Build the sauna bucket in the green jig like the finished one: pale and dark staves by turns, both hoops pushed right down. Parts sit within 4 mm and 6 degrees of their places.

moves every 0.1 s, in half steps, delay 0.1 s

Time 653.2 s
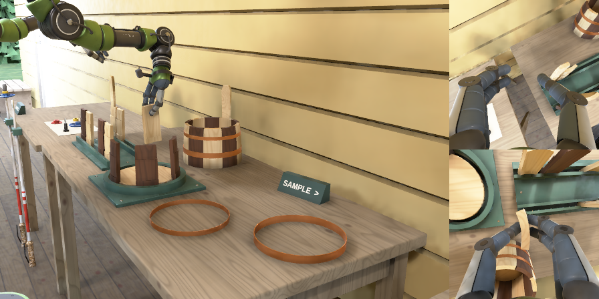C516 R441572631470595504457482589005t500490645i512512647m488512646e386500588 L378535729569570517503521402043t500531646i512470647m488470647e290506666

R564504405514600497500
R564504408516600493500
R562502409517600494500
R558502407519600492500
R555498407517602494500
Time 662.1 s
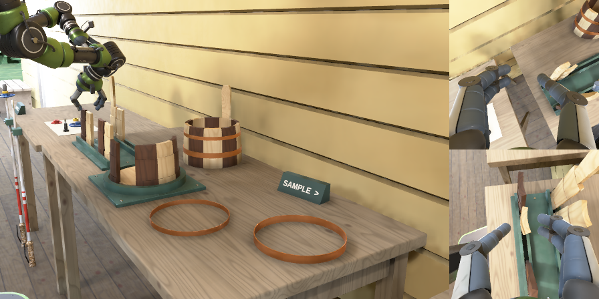C516 R377575672476582552588496548044t500469645i512530647m488530646e361511579 L377535729569570517503521402043t500531646i512470647m488470647e290506666

hold
hold
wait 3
R500498496500498500500
hold
hold
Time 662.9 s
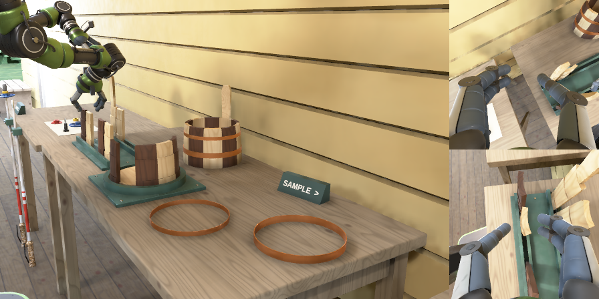C516 R377576672476582552588495548044t500469645i512530647m488530646e361511579 L377535729569570517503521402043t500531646i512470647m488470647e290506666

hold
R495532509t500504500i500496500m500496500
R492560516i500495500m500495500
R491564518t500505500i500495500
R494544510t500504500i500495500m500496500
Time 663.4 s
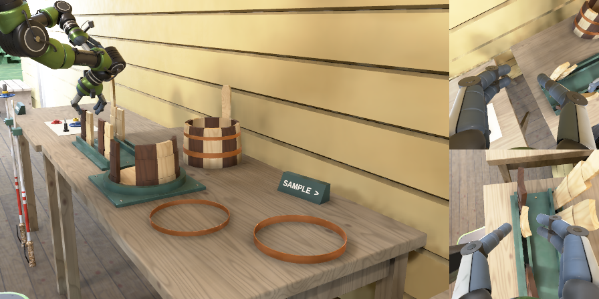C516 R376580673475582552587496549039t500471645i512527647m488527646e362510581 L377535729569570517503521402043t500531646i512470647m488470647e290506666

R497520505t500504500i500495500m500496500
Rt500504500i500495500m500496500
Rt500504500i500495500m500496500
Rt500504500i500495500m500496500
Rt500504500i500495500m500496500
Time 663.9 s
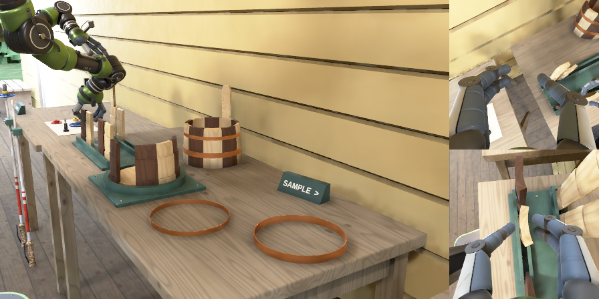C516 R375586675475582552587496549027t500477645i512520646m488522646e363509585 L377535729569570517503521402043t500531646i512470647m488470647e290506666

Rt500504500i500495500m500496500
Rt500504500i500495500m500496500
Rt500504500i500495500m500496500
Rt500504500i500495500m500496500
Rt500504500i500495500m500496500
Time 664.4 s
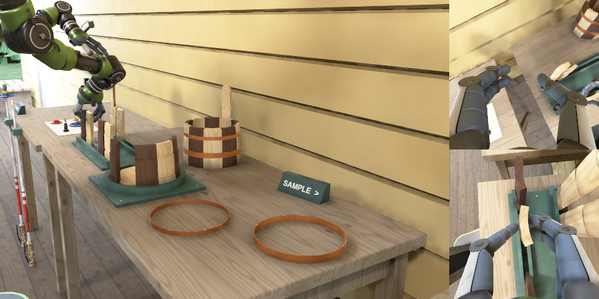C516 R376586675475582552587496549015t500483645i512513647m488516646e364509585 L378535729569570517503521402043t500531646i512470647m488470647e290506666

Rt500499500i500499500m500496500
R499496497t500499500m500496500
R499478497m500495500
R500458496m500495500
R502440492503502499500i500499500m500499500
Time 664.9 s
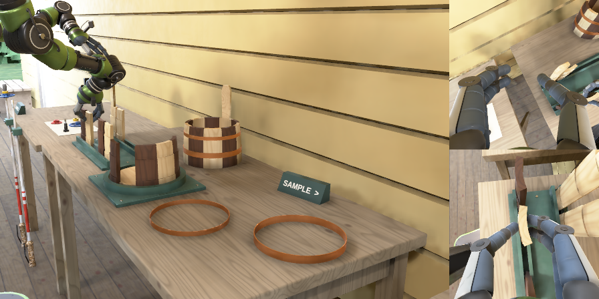C516 R375585675475582552587496549011t500483646i512512647m488511647e363509584 L377535729569570517503521402043t500531646i512470647m488470647e290506666

R510436487503508499500t500513495i500490496m500492496
R526442476505518496500t500525487i500480491m500483491
R546452462506530494500t500533480i500474486m500476486
R572464443507548492500t500530481
R591472426507564492500t500529483i500474486m500475486
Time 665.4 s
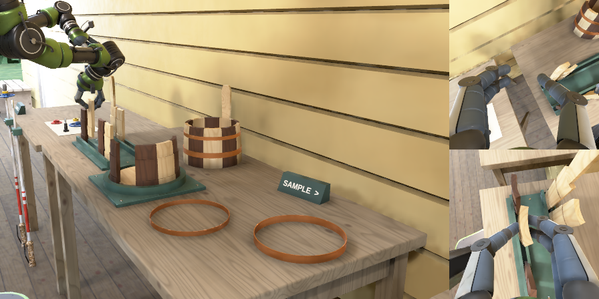C516 R380573672482581556591493540006t500486644i512510646m488509646e360512576 L377535729569570517503521402043t500531646i512470647m488470647e290506666

R601482409506576494500
R601488397503584495500
R597494388500590500500
R590496384498594503500
R588498380498594503500
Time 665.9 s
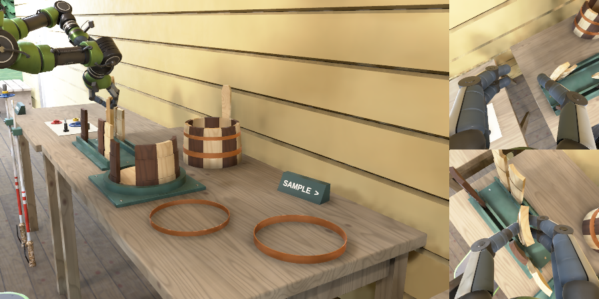C516 R402569652518580558598489485006t500487643i512510646m488509646e348516556 L378535729569570517503521402043t500531646i512470647m488470647e290506666

R585498378496594502500
R583500377497594501500
R579502375499592502500
R577506376500590500500
R572512380501584498500
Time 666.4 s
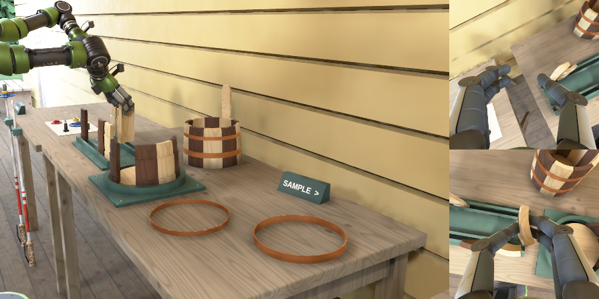C516 R421569626548582532566491425006t500487643i512510646m488509646e335515546 L378535729569570517503521402043t500531646i512470647m488470647e291506666

R562520397502572497500
R550530416502558497500
R532542442500540496500t500528485
R519546465499524497500
R507534481
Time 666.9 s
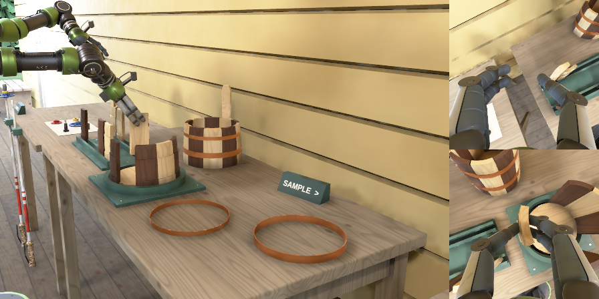C516 R435574604558581505520492402006t500487643i512510646m488509646e329515545 L378535729569570517503521402043t500531646i512470647m488470647e291506666

R502516492
hold
hold
hold
R499500497499500497500
R501502498496500495500
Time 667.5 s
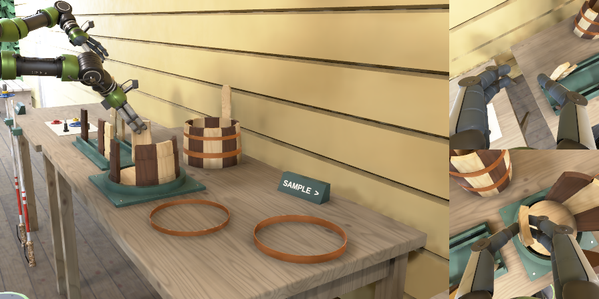C516 R436579602559581502516491402006t500487644i512510646m488509646e329515545 L378535729569570517503521402043t500531646i512470647m488470647e291506666

R499506497
R498510499497500498500t500528485i500473485
R498512499
R498512499
R498512499
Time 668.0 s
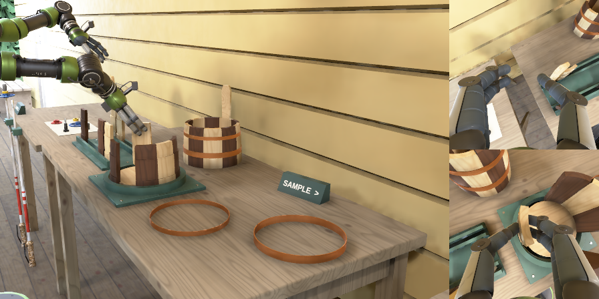C516 R436580602561580500516489402006t500487644i512510646m488509646e330515545 L378535729569570517503521402043t500531646i512470647m488470647e291506666

R498512499
R499514497
R499514497
R499514497
R498512499
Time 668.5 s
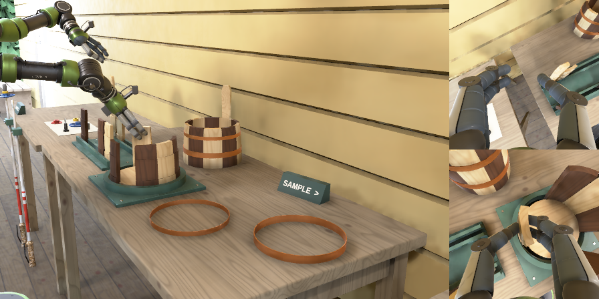C516 R436583602561580500516488402006t500487644i512510646m488509646e330515546 L378535729569570517503521402043t500531646i512470647m488470647e291506666

R498512499
R498512499
R499508497
hold
Rt500527485m500474485
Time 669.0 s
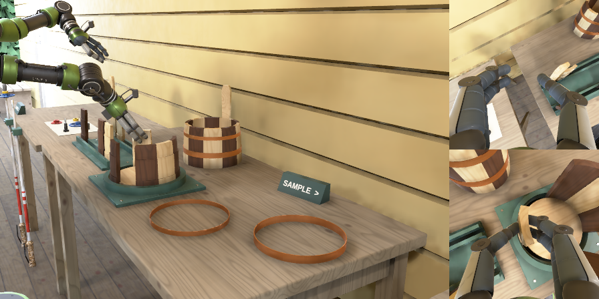C516 R436586602561579500516489402006t500487644i512510646m488509646e331515546 L378535729569570517503521402043t500531646i512470647m488470647e291506666

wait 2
R498502499t500516493i500484493m500485493
Rt500502500i500498500m500498500
R498500499t500499500i500501500m500501500
Rt500498500i500503500m500502500
Rt500497499i500503499m500503499
Rt500492500i500510499m500510499
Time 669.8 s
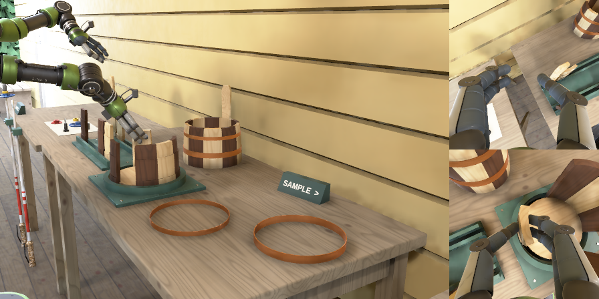C516 R436586602561580500516489402011t500484644i512513647m488512647e331515546 L377535729569570517503521402043t500531646i512470647m488470647e291506666

Rt500482501i500517500m500519500
R497494498t500486501m500516500
R492478498t500492501
R485458498m500504500
R477442500500498500500
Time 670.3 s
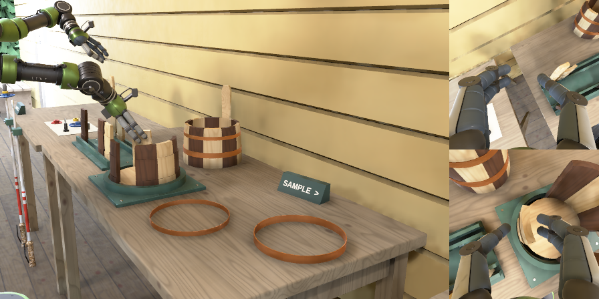C516 R435584602561579500516489402043t500469645i512529647m488529646e331515546 L378535729569570517503521402043t500531646i512470647m488470647e291506666

R472436504499496502500
R464440521498486503500
R454448538497474505500
R442460566494456506500
R432470587493442508500
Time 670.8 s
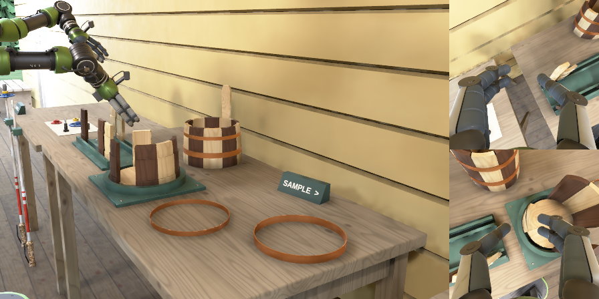C516 R428572606559581505526488404044t500469645i512530647m488530646e326514542 L377535729569570517503521402043t500531646i512470647m488470647e291506666

R424480604493428508500
R419488612495420509500
R416492617498416508500
R415494619499416506500
R416496617501416505500
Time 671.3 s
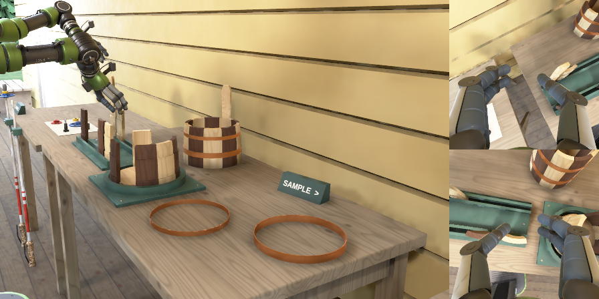C516 R411568630545584530573486433044t500469645i512530647m488530646e333515543 L378535729569570517503521402043t500531646i512470647m488470647e291506666

R416496617503416507500
R414496616505416508500
R413496618505418508500
R413496618507420509500
R411498617507422509500
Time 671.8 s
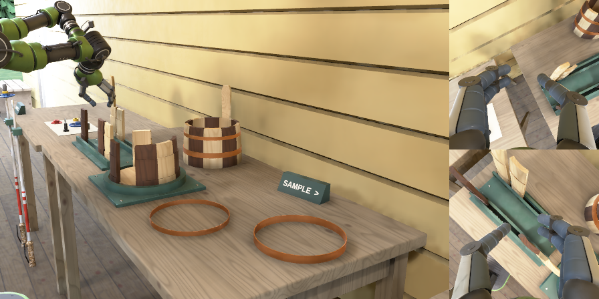C516 R391568656515585551599490488044t500469645i512530647m488530646e346516555 L378535729569570517503521402043t500531646i512470647m488470647e291506666

R411500617507424509500
R413504614505430508500
R422512600505442508500
R434522584504454505500
R452534560502470504500
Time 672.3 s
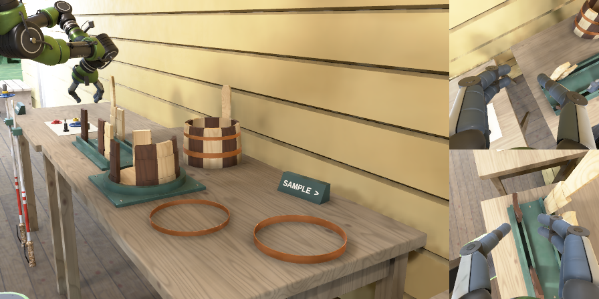C516 R372569681483583554592495538044t500469645i512530647m488530646e359512579 L378535729569570517503521402043t500531646i512470647m488470647e290506666

R469538540502482501500
R484530519
hold
hold
hold
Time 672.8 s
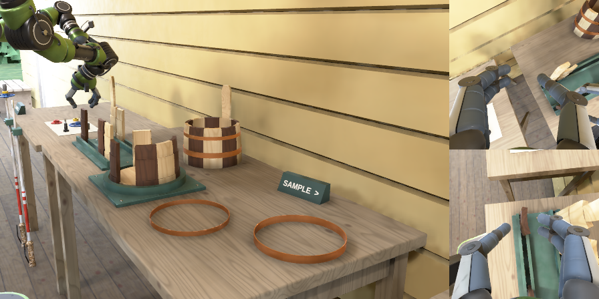C516 R367576688476582552588495548044t500469645i512530647m488530646e362507591 L377535729569570517503521402043t500531646i512470647m488470647e290506666

R496530507t500504500i500496500m500497500
R492560516500498500500t500505500i500495500m500496500
R490564517i500495500
R494544510t500505500i500495500m500496500
Rt500505500i500495500m500496500
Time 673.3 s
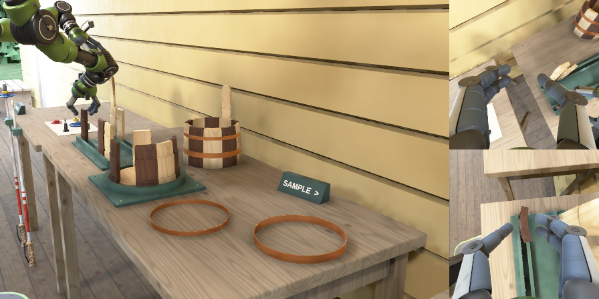C516 R366584691475582552587495549035t500473645i512525647m488526646e364504597 L377535729569570517503521402043t500531646i512470647m488470647e290506666

R499506497i500495500m500496500
Rt500505500i500495500m500496500
Rt500504500i500495500m500496500
Rt500504500i500495500m500496500
Rt500504500i500495500m500496500
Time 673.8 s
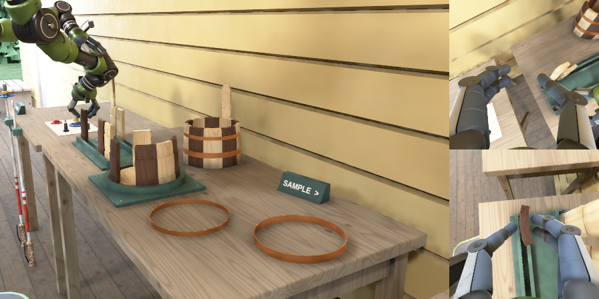C516 R366586691476582552587495549022t500480645i512518647m488521646e364502599 L377535729569570517503521402043t500531646i512470647m488470647e290506666

Rt500504500i500495500m500496500
Rt500504500i500495500m500496500
Rt500504500i500495500m500496500
Rt500505500i500495499m500496500
Rt500499500i500499499m500496500
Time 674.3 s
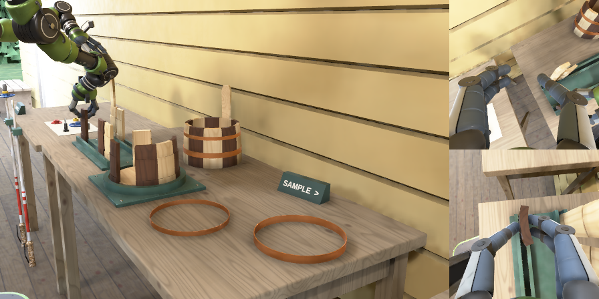C516 R366586691476582552587495549012t500485646i512513647m488515646e364502599 L377535729569570517503521402043t500531646i512470647m488470647e290506666

Rt500499500m500496501
Rm500496500
R499486497m500495500
R499466497501500503500t500502499m500499499
R500448496t500514494i500490496m500491496
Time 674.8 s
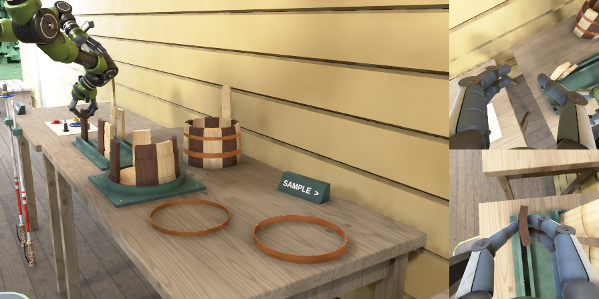C516 R366585691476582552587495549011t500484646i512512646m488511647e364503598 L377535729569570517503521402043t500531646i512470647m488470647e290506666

R506438494500504500500t500526486i500481491m500482491
R518440485501514498500t500532480i500475487m500475487
R535450472500530496500t500530482i500475487
R558464453500548496500m500475486
R579474438500568493500
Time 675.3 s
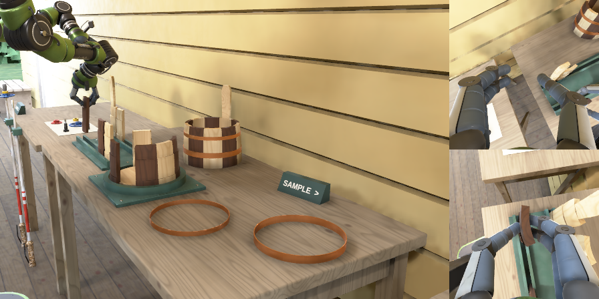C516 R371573688485582555593494535006t500488643i512511646m488511646e360509586 L377535729569570517503521402043t500531646i512470647m488470647e290506666

R596484425499584495500
R603492417497594493500
R607496415498600496500
R608498413498602496500
R610500410498602496500
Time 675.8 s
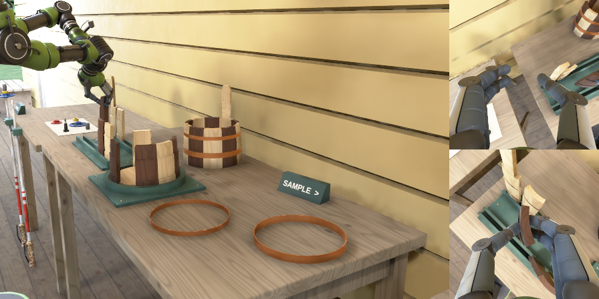C516 R395571670525584549594490467006t500488643i512511646m488510646e352515564 L377535729569570517503521402043t500531646i512470647m488470647e290506666

R610500405498600496500
R611502403498598496500
R611502401499596497500
R611502401500594496500t500528484i500474486
R610502398500592496500
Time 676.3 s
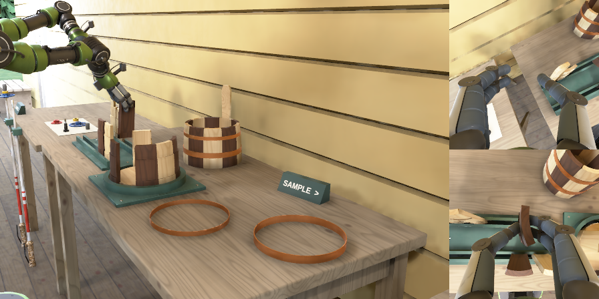C516 R420572649552584517547489413006t500488644i512511646m488510646e347516555 L378535729569570517503521402043t500531646i512470647m488470647e291506666

R608504397500588496500
R608504394501586494500
R602506391501584494500
R598508386500580493500
R586514388500572493500
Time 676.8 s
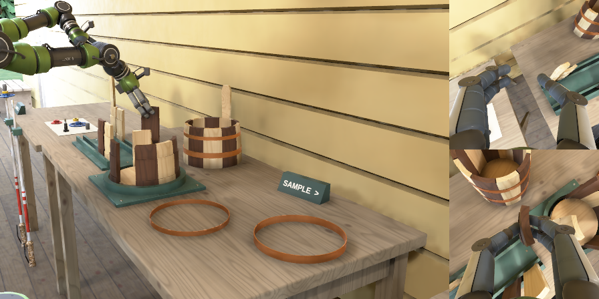C516 R441573627555583486491490401006t500488644i512511646m488510646e348516556 L378535729569570517503521402043t500531646i512470647m488470647e291506666

R568518394500560493500
R541522408500542496500
R514524422499524497500
R498522445499512497500
hold
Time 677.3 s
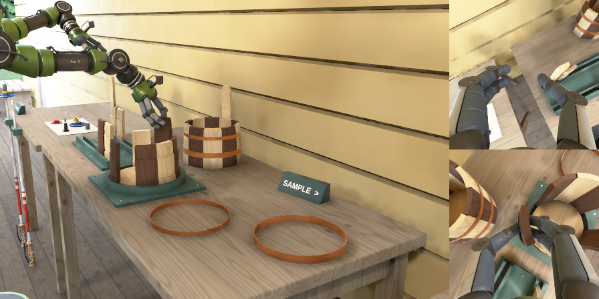C516 R452578605549581468456491411006t500488644i512511646m488510646e348516556 L378535729569570517503521402043t500531646i512470647m488470647e290506666

hold
hold
hold
hold
R498500496498500499500
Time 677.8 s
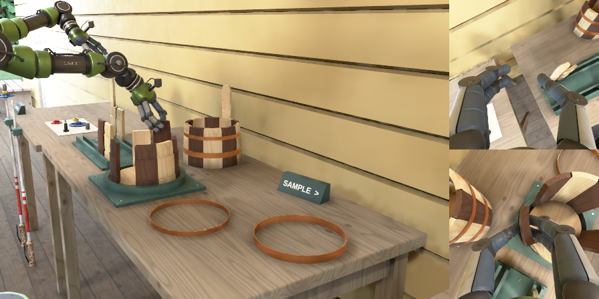C516 R451578604549581467455491411006t500488644i512511646m488510646e348516555 L378535729569570517503521402043t500531646i512470647m488470647e291506666

R495502492495498497500
R494504490t500527485m500474486
R494504487
R494502487
R492500486
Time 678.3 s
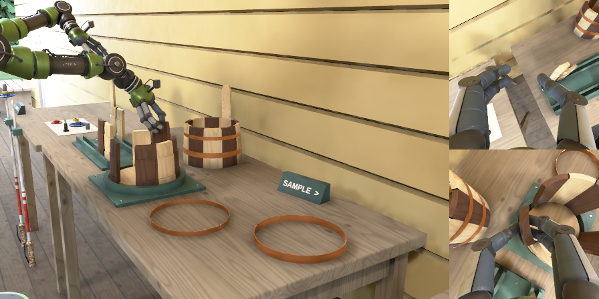C516 R451579603550579466456490411006t500488644i512511646m488510646e347516555 L378535729569570517503521402043t500531646i512470647m488470647e290506666

R493502489
R496506491
R499510495
R499512497
R498512499
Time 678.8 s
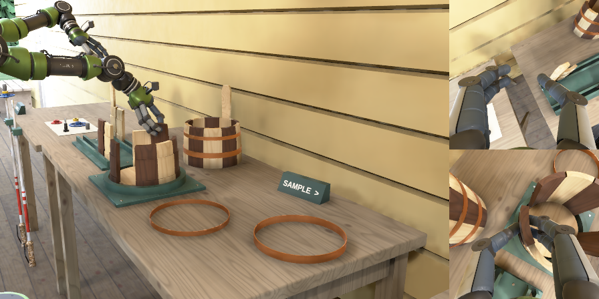C516 R450580601550579466456490411006t500488644i512511646m488510646e346516554 L378535729569570517503521402043t500531646i512470647m488470647e290506666

R498514499
R498512499
R498512499
R498512499
R498512499
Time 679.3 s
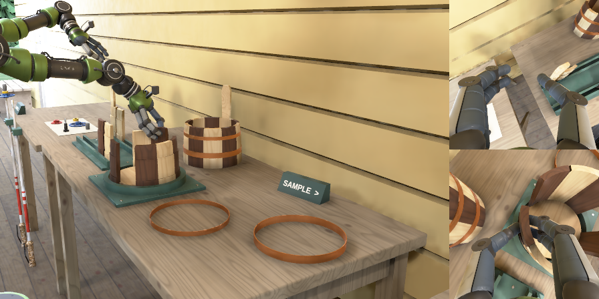C516 R450584601550579466455490411006t500488644i512511646m488510646e347516554 L378535729569570517503521402043t500531646i512470647m488470647e290506666

R498512499
R498512499i500473485
R499510497
hold
hold
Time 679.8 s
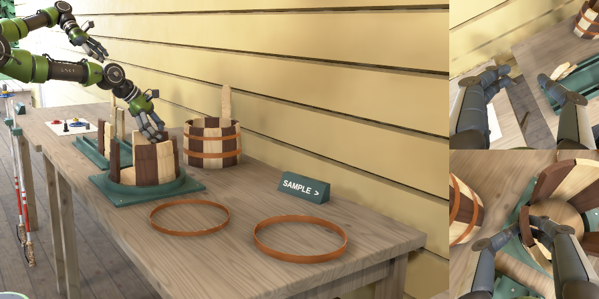C516 R450586601550579466456490411006t500488644i512511646m488510646e347516555 L378535729569570517503521402043t500531646i512470647m488470647e290506666

hold
R498500499t500523489i500477488m500477488
R498500499499500502500t500510496i500490496m500490496
Rt500499500i500501500m500501500
R499500497t500498500i500502500m500502500
Rt500498500i500503500m500503500
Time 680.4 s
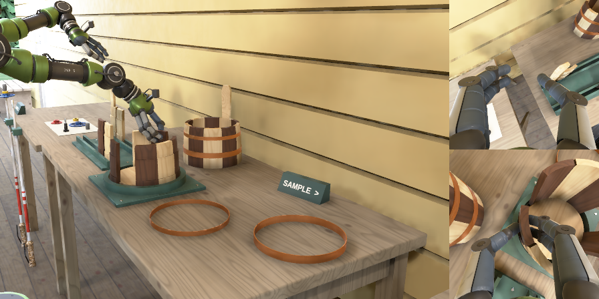C516 R450586601550579465456489411009t500486644i512512646m488512646e347516555 L378535729569570517503521402043t500531646i512470647m488470647e291506666

Rt500497500i500503500m500503500
Rt500488500i500512500m500513500
R498494499t500484501i500515500m500516500
R493478503t500488501
R487460506
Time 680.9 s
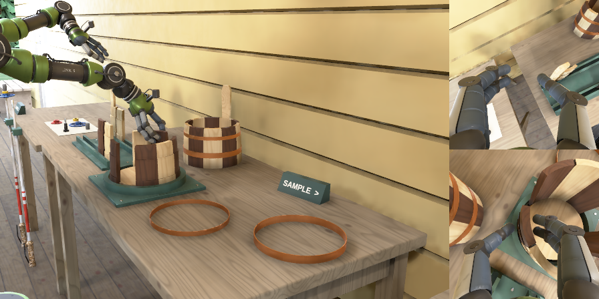C516 R450586601550580465456489411035t500473645i512525646m488525646e347516555 L378535729569570517503521402043t500531646i512470647m488470647e290506666

R485444510501500498500
R487434513502500497500t500499500
R498426515505500491500
R511424516509500489500
R517426515510500487500
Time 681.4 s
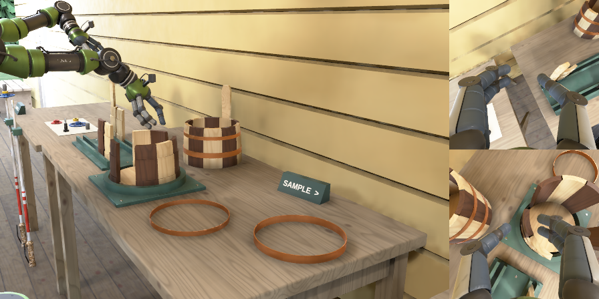C516 R448573604552579467455492411043t500469645i512529646m488530646e345516553 L377535729569570517503521402043t500531646i512470647m488470647e290506666

R518436513510500487500
R510458506
hold
R500494500
hold
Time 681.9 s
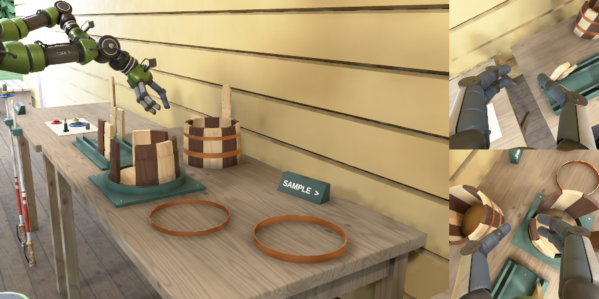C516 R451563606557577471455500411043t500469645i512529646m488530646e344516552 L378535729569570517503521402043t500531646i512470647m488470647e291506666

hold
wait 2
B501492494
B502479482
B503464470
B504453461
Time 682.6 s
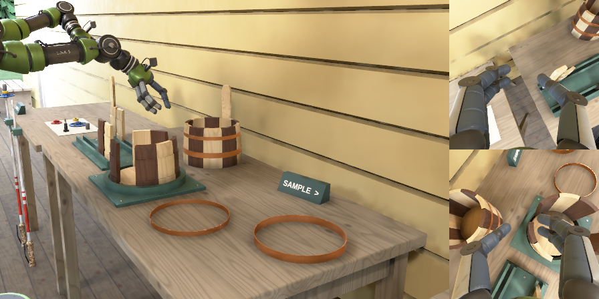C516 R453562602557576469453499412043t500469645i512529646m488530646e346516549 L382535726570570515501520402043t500531646i512470647m488470647e295506664

B505445456
B505443454
B504447456
B504455463
B503468473
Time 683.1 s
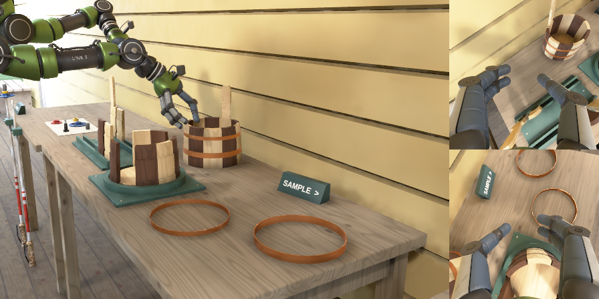C516 R478564555551577461440499420043t500469645i512529646m488530646e362516522 L428535689571571504485521403043t500531646i512470647m488470647e329506644

B501483485
hold
hold
hold
hold
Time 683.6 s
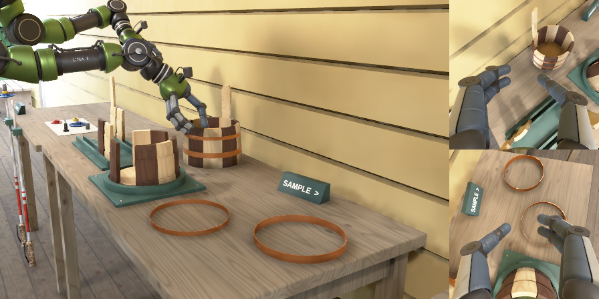C516 R482563541549577459436500423043t500469645i512529646m488530646e365516513 L438535677571570501480521404043t500531646i512470647m488470647e339506636

hold
hold
hold
R497498498
hold
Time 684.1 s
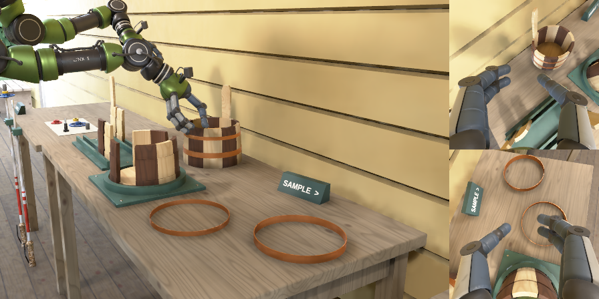C516 R482563541549577459436500423043t500469645i512529646m488530646e365516513 L439535677571570500480521404043t500531646i512470647m488470647e339506636

hold
hold
hold
R482502519495488509500
R463502543490474517500
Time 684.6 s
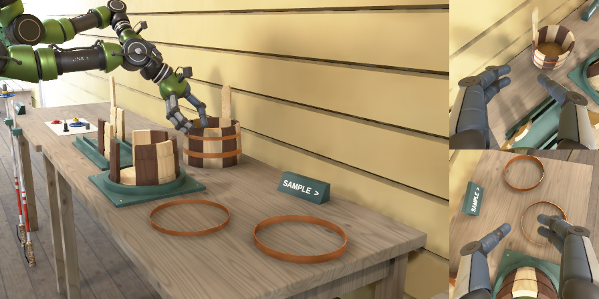C516 R482563541549577459436499423043t500469645i512529646m488530646e365516513 L438535678571570500480521404043t500531646i512470647m488470647e339506636

R437504574482454526500
R423504594475438530500
R409506609472422532500
R402506616469410533500
R399508619473400530500
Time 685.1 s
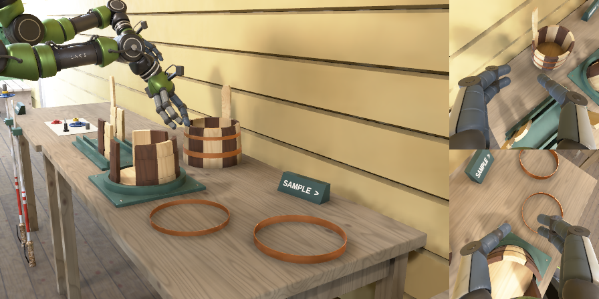C516 R469564557549580464468478408043t500469645i512529646m488530646e365516512 L438535677571570500480521404043t500531646i512470647m488470647e339506636

R399506619475394527500
R397506618481390524500
R395504617485388521500
R395504617492388521500
R396504615499390521500
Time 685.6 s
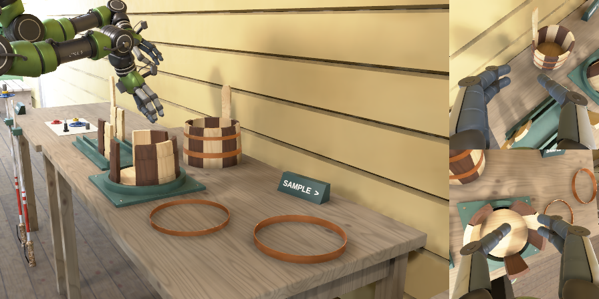C516 R448565583552584489546461420043t500469645i512529646m488530646e366516513 L439535677571570500480521404043t500531646i512470647m488470647e339506636

R396504612506390522500
R396502612510392522500
R395502610515396525500
R395502610520400528500
R395504610524404530500
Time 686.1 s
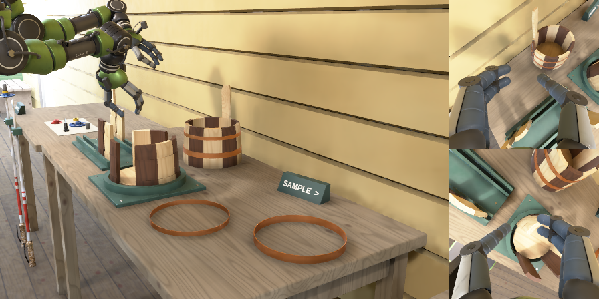C516 R424567609531591528594474480043t500469645i512529646m488530646e372516521 L438535677571570500480521404043t500531646i512470647m488470647e339506636

R396508608527410533500
R404516599526422530500
R416526585522438525500
R440538562515458518500
R461542542509476512500
